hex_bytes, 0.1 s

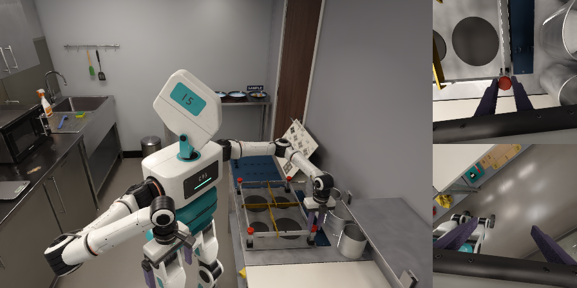R -141 736 524, 0 100 0, -66 0 -75, 128. L 452 935 909, 0 100 0, 99 0 12, 31. Base. Camera 1046, 0 47 88, 100 1 0

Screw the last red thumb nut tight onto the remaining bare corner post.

8008008008008008000008007FF8007E5802A58FDF800800800
